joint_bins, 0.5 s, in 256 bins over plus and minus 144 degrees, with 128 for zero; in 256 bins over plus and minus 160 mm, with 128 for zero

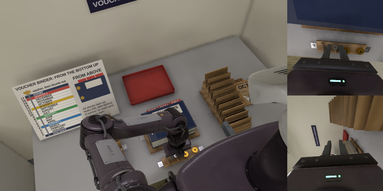R joints -36 33 -43 105 58 22 -69, 345 -201 137, 100 0 0, 0 -6 -100, 25. L joints 69 15 -113 94 -63 -22 -12, 340 23 29, 0 1 -100, 0 -100 -1, 28. Torso joints 829. Base. Camera 6 198 1034, 56 -12 -82, -33 -94 -9

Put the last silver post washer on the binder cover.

128 128 128 128 128 128 128 58 128 128 128 128 128 128 128 0 128 128 128 128
